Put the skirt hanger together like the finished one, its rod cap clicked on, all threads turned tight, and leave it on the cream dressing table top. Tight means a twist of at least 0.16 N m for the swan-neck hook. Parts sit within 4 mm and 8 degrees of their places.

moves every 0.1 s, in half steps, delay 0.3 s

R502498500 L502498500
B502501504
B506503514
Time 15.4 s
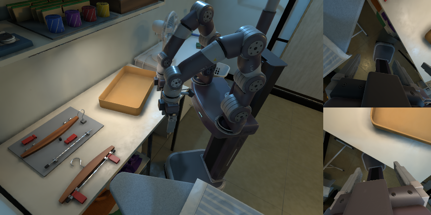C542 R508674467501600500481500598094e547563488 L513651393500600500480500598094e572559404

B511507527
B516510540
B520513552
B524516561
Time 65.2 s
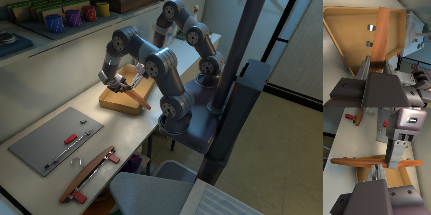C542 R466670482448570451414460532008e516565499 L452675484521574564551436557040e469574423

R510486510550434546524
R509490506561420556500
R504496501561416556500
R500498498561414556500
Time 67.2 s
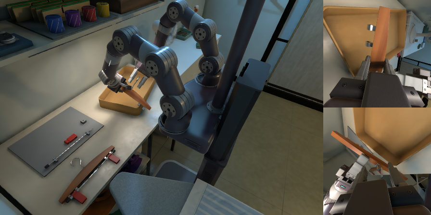C542 R467669484449570451561570537062e522565497 L452675484521574564551436558040e470574423

R502498498561418556500
R502498498562416559500e507504495
R500498498562416559500
R498502498561418556500
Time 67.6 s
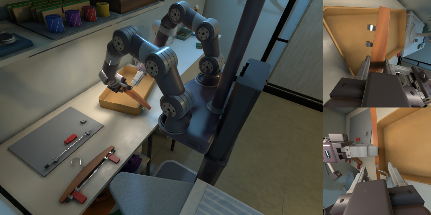C542 R467669484449570451491553584062e524567495 L452675484520574564551436558040e470574423

R497506493557422554500
R497504493534452533500
R500500498512484510500
hold
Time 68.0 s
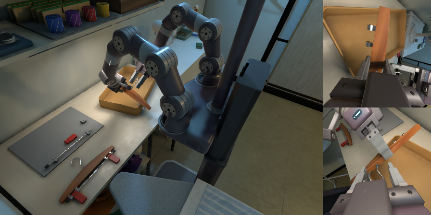C542 R467670483449570451429497570062e525569494 L452675484520574564551436558040e470574423

R502498498500500500500
hold
R502498498500500500460
R502498498500500500460
R502498498500500500460
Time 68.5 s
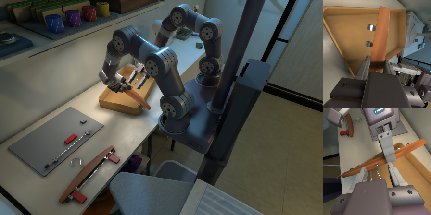C542 R467670483449570451424490564062e525569493 L452675484520574564551436558040e470574423

R502498498500500500474
hold
hold
R500498498496506497500
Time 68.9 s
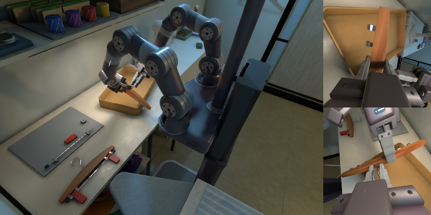C542 R467670483449570451424490564008e525569493 L452675484520574564551436558040e470574423

R500500498476536477500
R500500498452568454500
R500498498441580444500
R500498498439582444500
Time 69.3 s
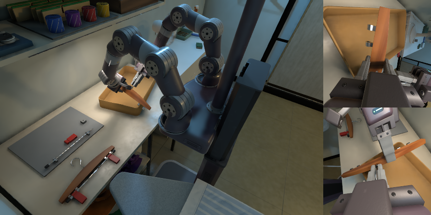C542 R467670483449570451431500573008e525569494 L452675484521574564551436558040e470574423

R502500498438584441500
R502500498438584441500
R502498498440584442500
R500498498440584442500
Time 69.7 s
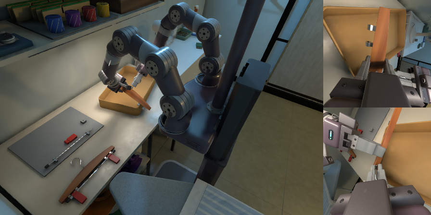C542 R467670483449570450505560580008e522567495 L452675484521574564551436557040e470574423

R500498498440586442500
R500498498441586444500
R500498498439586444500
R500498498440586442500
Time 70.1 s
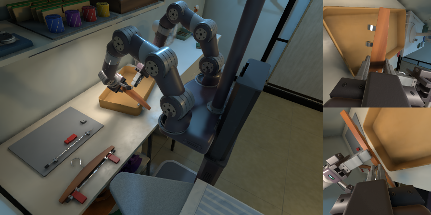C542 R467670483449570450564570532008e520566497 L452675484521574564551436557040e469574423

R500498498440584442500
R500500498440584442500
R502500498442584442500
R500498498440586442500
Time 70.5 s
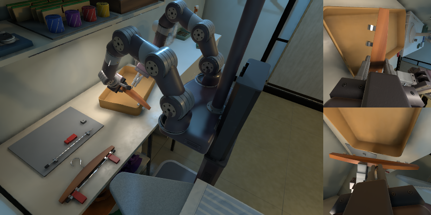C542 R466670483448570450582525449008e519566498 L452675484521574564551435557040e469574423

R500498498440584442500
R500498498440584442500
R500500498440584442500
R500500498439584444500
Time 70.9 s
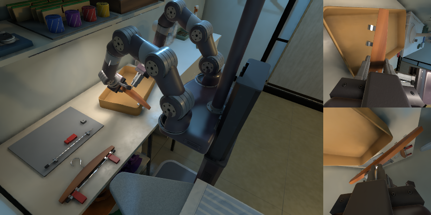C542 R467670483448570451541470414008e518565498 L452675484521574564551436558040e470574423

R500498498439584444500
R500498500440586442500
R500498500440584442500
R500500498439584444500
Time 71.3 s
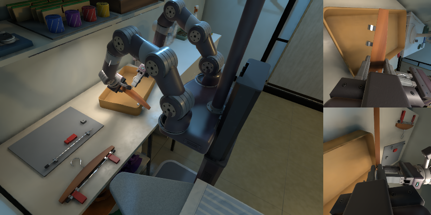C542 R467670483449570451467431436008e517565499 L452675484520574564551436558040e470574423

R500500500439586444500
R500498500443580446500
R500498498466550465500
R500498498488516488500
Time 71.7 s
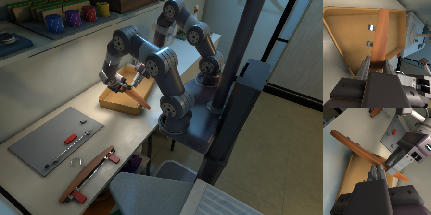C542 R466670483448570451418443506008e517564499 L452675484520574564551436558040e470574423

hold
hold
R502498500502500500540
R502498500506494503540
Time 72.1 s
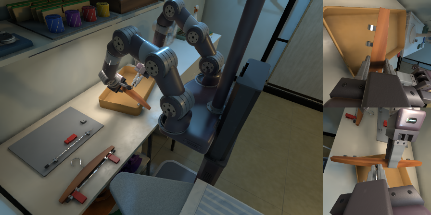C542 R466670483449570451414460532008e516564499 L452675484520574564550436558040e470574423

R504494501526464523540
R506492503548434546515
R506494501559418556500
R504498499560416558500
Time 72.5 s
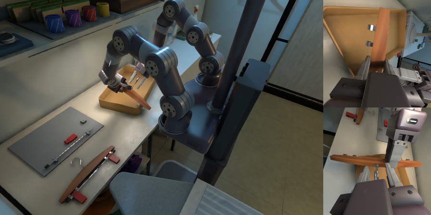C542 R467670483449571451415451519059e517564499 L452675484521574564551436558040e470574423

R502498498560416558500
R500498498562416559500
R500498498562414559500
R502498498560416558500
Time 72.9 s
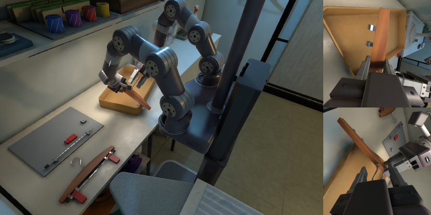C542 R467669484448570451454429447062e518564499 L452675484520574564551436558040e470574423

R502498498560416558500
R502498498562416559500
R502498498562416559500
R502498498560416558500
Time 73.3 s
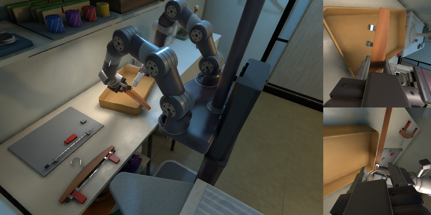C542 R467669483448570451528459413062e519564498 L452675484520574564551436558040e470574423

R502498498561416556500
R500498500563416557500
R500498498562416559500
R502498498560416558500
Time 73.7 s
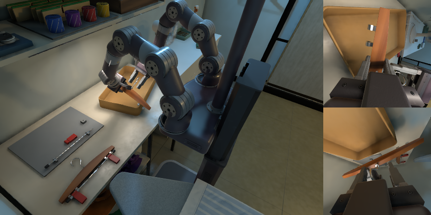C542 R467669483448570451581521444062e521565497 L452675484520574564551436558040e470574423

R502498498561416556500
R502500498561416556500
R502500498562416559500
R502498498560416558500
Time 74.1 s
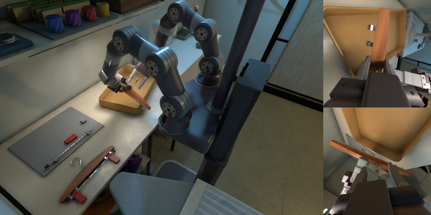C542 R467669483448570451573566518062e522566496 L452675484520574564551436558040e470574423

R502496498561416556500
R502498500563416557500
R500498498562416559500
R500500498560416558500
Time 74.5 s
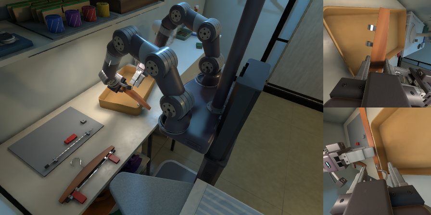C542 R467669483449570450501558582062e525568494 L452675484520574564551436558040e470574423

R499502496561418556500
R497504493557422554500
R499502496534452533500
R500500498512484512500
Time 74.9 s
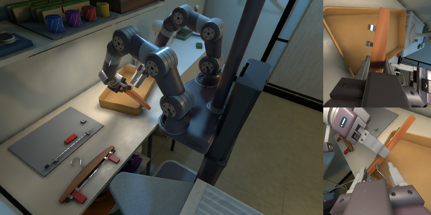C542 R467670483449570451433504574062e528570492 L452675484520574564551436558040e470574423

hold
hold
R502498498500500500460
R502498498500500500460
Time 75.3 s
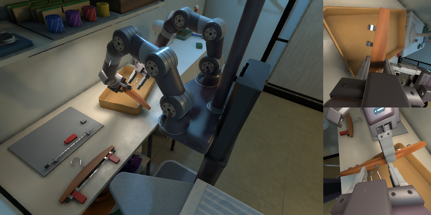C542 R466670483449570451424489564062e528572491 L452675484520574564551436558040e470574423

R502498498500500500460
R500498498500500500477
hold
hold
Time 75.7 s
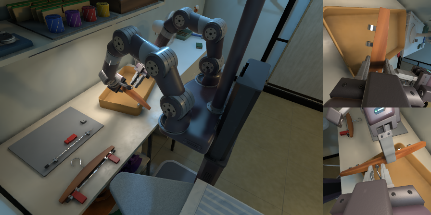C542 R466670483449570451424489564011e528572491 L452675484520574564551436558040e470574423

R502500498497506495500
R502500498476536475500
R500500498452566454500
R500498498441582444500
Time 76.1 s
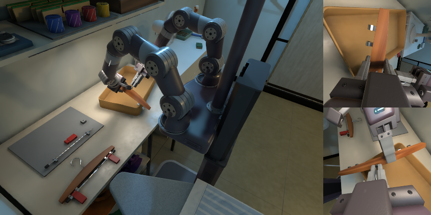C542 R466670483449570451425491565008e528571491 L452675484521574564551436558040e470574423

R500498498439584444500
R500498498437584443500
R502498498437584443500
R502498498440586442500
